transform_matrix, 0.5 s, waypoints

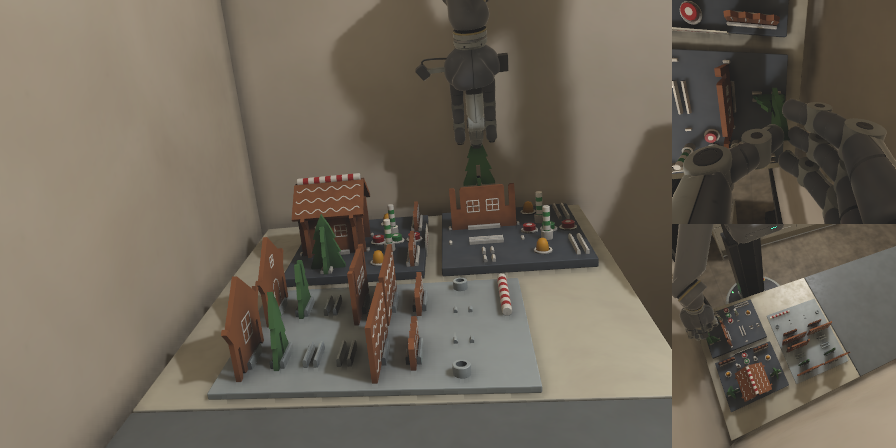R 471 -428 184, -2 -21 -98, -11 -97 21, 2, tips 0 -12 175, 30 7 176, 0 14 179, -30 5 176. Base. Camera 650 856 446, 9 -95 -30, -99 -5 -13
matrix: 0.994 -0.110 -0.018 0.471 -0.112 -0.972 -0.206 -0.428 0.005 0.206 -0.978 0.184; gripper: 0.002; thumb: 0.000 -0.012 0.175; index: 0.030 0.007 0.176; middle: 0.000 0.014 0.179; ring: -0.030 0.005 0.176
base: 0.000 0.000 0.000

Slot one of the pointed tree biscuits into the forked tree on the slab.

matrix: 0.994 -0.109 -0.018 0.471 -0.111 -0.972 -0.206 -0.429 0.005 0.207 -0.978 0.171; gripper: 0.000; thumb: 0.000 -0.006 0.173; middle: 0.000 0.004 0.176; ring: -0.030 0.006 0.177
